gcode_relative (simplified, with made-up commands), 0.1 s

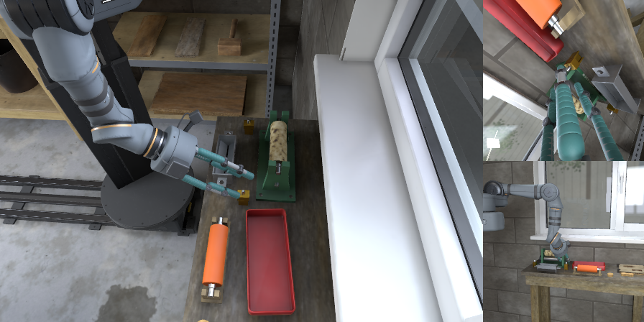R 558 168 85, 50 63 -59, -37 -46 -80, 51. Camera 885 -26 702, -49 30 -82, 56 83 -2

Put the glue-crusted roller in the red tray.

G91 G1 X-7.8 Y17.2 Z6.3 A-2.3 B1.7 C-0.2 S77.5
